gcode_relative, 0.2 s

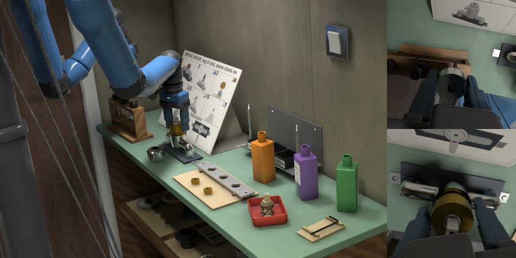R 470 98 98, 0 0 -100, 29 -96 0, 61. L 444 332 237, 23 8 -97, -8 -99 -10, 38. Base. Camera -453 -1584 801, 47 81 -35, 84 -54 -10

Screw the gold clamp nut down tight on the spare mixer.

T1 G91 G1 X-0.5 Y0.6 Z-0.3 A-0.1 B-0.1 C24.0 S60.6
T2 G91 G1 X0.0 Y0.0 Z0.0 A0.0 B0.0 C0.0 S28.1
